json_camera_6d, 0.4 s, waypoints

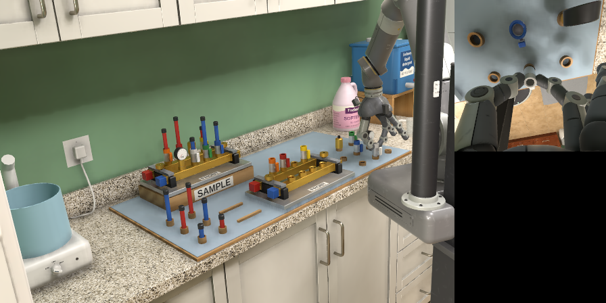R 527 -30 1710, 14 93 33, 89 -26 37, 14, tips 0 -20 175, 30 113 167, 0 17 177, -30 111 168. Camera 1502, -9 -95 -31
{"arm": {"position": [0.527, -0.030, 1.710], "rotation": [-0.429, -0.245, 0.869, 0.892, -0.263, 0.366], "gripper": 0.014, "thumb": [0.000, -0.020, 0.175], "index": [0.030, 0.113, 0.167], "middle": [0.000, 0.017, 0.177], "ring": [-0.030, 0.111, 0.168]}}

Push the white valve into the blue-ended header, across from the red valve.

{"arm": {"position": [0.504, -0.073, 1.681], "rotation": [-0.429, -0.246, 0.869, 0.892, -0.264, 0.366], "gripper": 0.001, "thumb": [0.000, 0.010, 0.160], "index": [0.030, 0.102, 0.173], "middle": [0.000, -0.026, 0.151], "ring": [-0.030, 0.101, 0.174]}}
